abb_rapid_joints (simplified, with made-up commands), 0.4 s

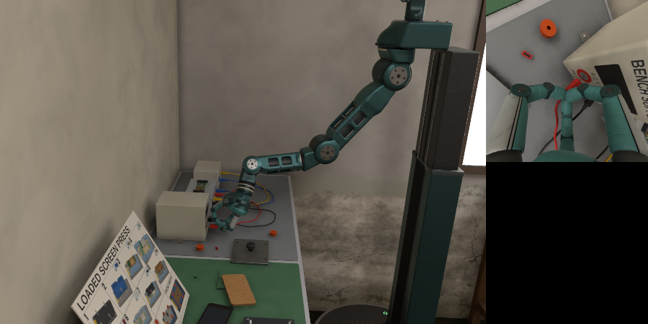R joints -12 33 51 35 -67 54, 651 163 43, 58 1 -82, 38 -89 25, 1, tips 0 -10 137, 5 3 134, -9 5 137. Torso joints 723. Base. Camera 489 1625 791, 5 -94 -33, -100 -6 3
MoveAbsJ [-11.8,33.2,51.4,35.1,-67.2,54.0], v10, fine, tool0;
g_MoveTo 1.1;
Set_thumb [0.0,-9.9,136.8];
Set_index [5.5,3.2,134.0];
Set_middle [-9.0,5.2,136.9];
Set_torso [722.8];
Set_base [0.0,0.0,0.0];

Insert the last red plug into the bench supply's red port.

MoveAbsJ [-11.7,34.1,49.7,35.3,-66.7,53.5], v20, fine, tool0;
g_MoveTo 0.0;
Set_thumb [0.0,-2.9,132.2];
Set_index [0.4,0.2,130.0];
Set_middle [0.5,-0.3,129.8];
